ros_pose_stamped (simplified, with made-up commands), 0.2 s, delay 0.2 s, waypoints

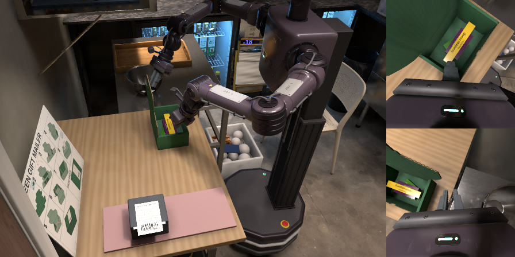R 602 -175 144, 47 28 -84, 50 -86 -1, 12. L 517 90 104, 28 -36 -89, -81 -58 -2, 0. Base. Camera 615 1097 955, -12 -75 -65, -99 14 3
right_pose: {position: {x: 0.6021, y: -0.1751, z: 0.1441}, orientation: {x: -0.926, y: -0.249, z: -0.273, w: 0.078}}
right_gripper: {position: 0.0123}
left_pose: {position: {x: 0.5174, y: 0.0895, z: 0.1039}, orientation: {x: 0.863, y: -0.446, z: 0.216, w: 0.099}}
left_gripper: {position: 0.0000}
base: {forward: 0.0000, left: 0.0000, turn_left: 0.000}

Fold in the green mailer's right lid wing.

right_pose: {position: {x: 0.6376, y: -0.1637, z: 0.1487}, orientation: {x: -0.894, y: -0.338, z: -0.276, w: 0.105}}
right_gripper: {position: 0.0075}
left_pose: {position: {x: 0.5114, y: 0.1122, z: 0.0959}, orientation: {x: 0.881, y: -0.389, z: 0.246, w: 0.106}}
base: {forward: -0.0003, left: -0.0003, turn_left: 0.001}
